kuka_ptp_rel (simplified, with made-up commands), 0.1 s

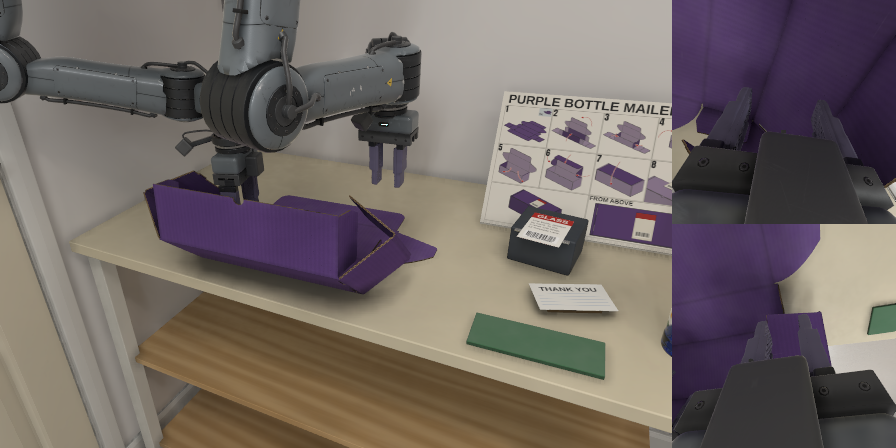R joints -19 -6 11 112 -42 -93 26, 305 -241 191, 0 0 -100, 5 -100 0, 32. L joints -9 15 -56 102 -21 -83 2, 165 -13 138, -2 -4 -100, -97 -23 3, 68. Torso joints 762. Base. Camera -510 -564 567, 78 41 -47, 45 -89 -3

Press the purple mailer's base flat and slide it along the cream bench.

L: PTP_REL {A1 2.24, A2 0.41, A3 -3.91, A4 -1.32, A5 0.04, A6 0.43, A7 -0.08}
